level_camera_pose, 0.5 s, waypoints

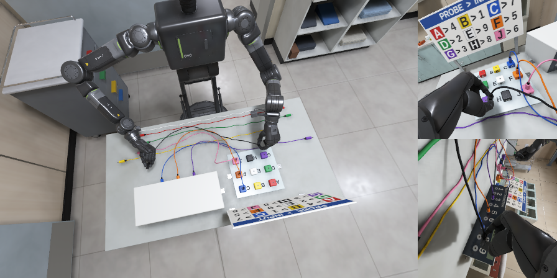R -352 923 224, -6 54 -84, 100 0 -8, 3, tips 15 33 124, 16 58 125, 7 45 62, -10 43 56, -22 41 51. L 215 884 307, -28 95 -12, -33 2 94, 3, tips 15 -35 124, 16 -60 125, 7 -45 64, -10 -43 57, -22 -42 52. Base. Camera 1003, -4 93 36, 100 5 0
R412731306494554416600500492003t500500500i500500500m500500500r500500500l500500500 L554721327472595488467502594003t500500500i500500500m500500500r500500500l500500500 B500500500

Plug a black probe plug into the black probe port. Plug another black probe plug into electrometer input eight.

R414734301503554416600500504001t500508498i501493498m500500501r500500501l501500501 L550723322462591484465502594000t500493498i501506498l501500499 B500500501
